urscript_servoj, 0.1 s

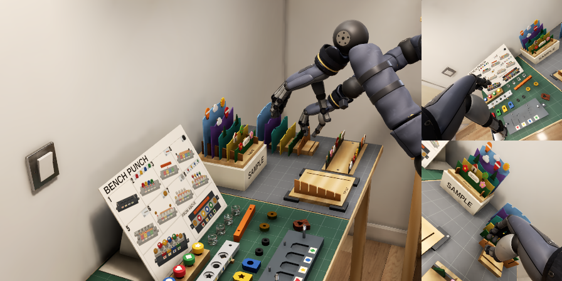R joints 56 43 -86 107 15 -58 73, 553 -126 107, 17 3 -99, 97 18 17, 13, tips 15 33 124, 21 61 126, 4 61 125, -12 61 122, -28 63 109. L joints 3 73 39 118 79 -100 17, 404 459 432, 0 0 -100, -100 0 0, 96, tips 15 12 123, 21 -106 124, 4 -106 125, -13 -107 122, -28 -104 102. Torso joints 812. Base. Camera 50 1599 929, 42 -80 -43, -89 -45 -4
servoj([0.9723, 0.7445, -1.4946, 1.8623, 0.2614, -1.0103, 1.2720]) # right
rq_move(221) # right
set_thumb([0.015, 0.033, 0.124]) # right
set_index([0.021, 0.061, 0.126]) # right
set_middle([0.004, 0.061, 0.125]) # right
set_ring([-0.012, 0.061, 0.122]) # right
set_little([-0.028, 0.063, 0.109]) # right
servoj([0.0542, 1.2715, 0.6773, 2.0606, 1.3809, -1.7419, 0.2952]) # left
rq_move(0) # left
set_thumb([0.015, 0.012, 0.123]) # left
set_index([0.021, -0.106, 0.124]) # left
set_middle([0.004, -0.106, 0.125]) # left
set_ring([-0.013, -0.107, 0.122]) # left
set_little([-0.028, -0.104, 0.102]) # left
set_torso([0.812])
set_base([0.000, 0.000, 0.0000])

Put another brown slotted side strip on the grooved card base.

servoj([0.9664, 0.7773, -1.4876, 1.8154, 0.2450, -1.0021, 1.3364]) # right
rq_move(220) # right
set_thumb([0.015, 0.032, 0.124]) # right
set_little([-0.027, 0.063, 0.109]) # right
servoj([0.0535, 1.2708, 0.6765, 2.0626, 1.3796, -1.7412, 0.2964]) # left
set_base([0.000, 0.000, -0.0001])
